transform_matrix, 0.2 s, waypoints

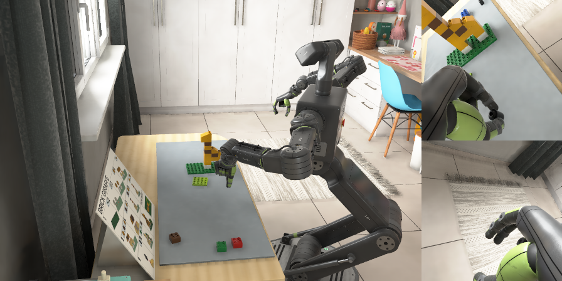R 300 -556 91, 0 2 -100, 97 -24 0, 50, tips 15 14 124, 24 79 125, 6 79 126, -10 40 66, -21 39 60. L 304 307 80, -1 0 -100, -53 85 1, 3, tips 15 -34 124, 16 -59 125, 7 -45 63, -10 -42 56, -22 -41 51. Base. Camera -180 1697 911, 34 -85 -40, -92 -38 1
right matrix: 0.243 0.970 0.002 0.300 0.970 -0.243 0.021 -0.556 0.020 -0.003 -1.000 0.091; gripper: 0.050; thumb: 0.015 0.014 0.124; index: 0.024 0.079 0.125; middle: 0.006 0.079 0.126; ring: -0.010 0.040 0.066; little: -0.021 0.039 0.060
left matrix: -0.849 -0.527 -0.014 0.304 -0.527 0.850 -0.002 0.307 0.013 0.006 -1.000 0.080; gripper: 0.003; thumb: 0.015 -0.034 0.124; index: 0.016 -0.059 0.125; middle: 0.007 -0.045 0.063; ring: -0.010 -0.042 0.056; little: -0.022 -0.041 0.051
base: 0.000 0.000 0.000

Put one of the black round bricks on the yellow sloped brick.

right matrix: 0.244 0.970 -0.007 0.299 0.970 -0.243 0.029 -0.556 0.026 -0.014 -1.000 0.091; gripper: 0.049; thumb: 0.014 0.014 0.124; index: 0.024 0.078 0.125
left matrix: -0.710 -0.704 0.002 0.343 -0.704 0.710 -0.015 0.260 0.009 -0.012 -1.000 0.144; gripper: 0.000; thumb: 0.016 -0.048 0.119; index: 0.018 -0.047 0.121; ring: -0.010 -0.041 0.057; little: -0.021 -0.040 0.052
